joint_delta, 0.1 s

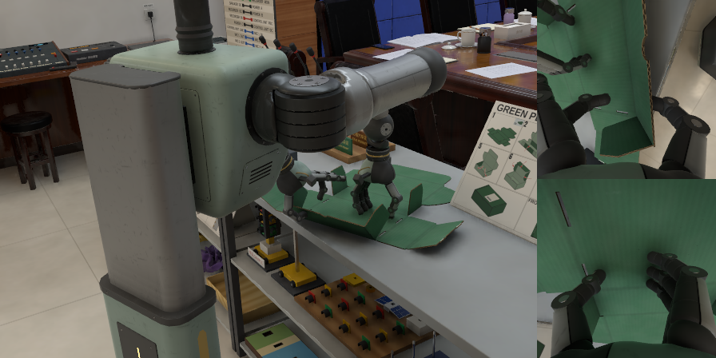R joints 91 6 -118 70 -64 11 65, 585 -42 20, 0 1 -100, -1 100 1, 60, tips 0 -40 145, 23 37 146, 0 37 146, -23 37 146. L joints 79 38 -105 128 -57 -45 152, 450 65 53, 45 -24 -86, -84 21 -50, 46, tips 0 35 130, 23 -103 129, 0 -29 130, -23 -103 129. Torso joints 734. Base. Camera -689 -826 738, 68 62 -38, 65 -75 -7

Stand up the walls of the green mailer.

R484495490483513499488499t500503501i500503501m500502501r500503501 L521494522470477555503484t500494498i500501500m500500501r500501500 T499 B500500500
